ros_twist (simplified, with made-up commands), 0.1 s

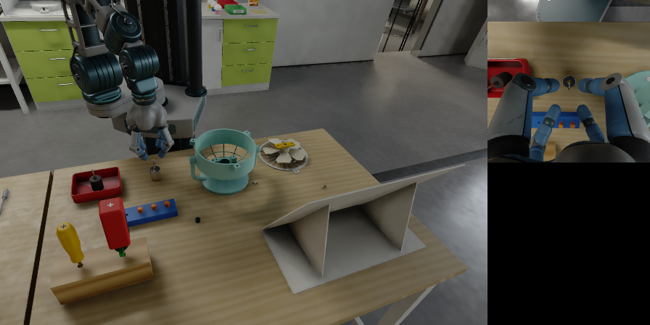R 348 112 117, 0 0 -100, 34 94 0, 48, tips 0 -34 157, 33 0 157, 0 33 157, -33 0 157. Base. Camera 1036 395 654, -78 -1 -62, -7 99 8

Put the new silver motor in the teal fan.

twist: {linear: {x: -0.002, y: 0.003, z: -0.100}, angular: {x: 0.00, y: 0.00, z: 0.00}}
gripper: {position: 0.048}
thumb: {thumb_x: 0.000, thumb_y: 0.000, thumb_z: 0.000}
index: {index_x: 0.000, index_y: 0.000, index_z: 0.000}
middle: {middle_x: 0.000, middle_y: 0.000, middle_z: 0.000}
ring: {ring_x: 0.000, ring_y: 0.000, ring_z: 0.000}
cmd_vel: {linear: {x: 0.000, y: 0.000}, angular: {z: 0.00}}
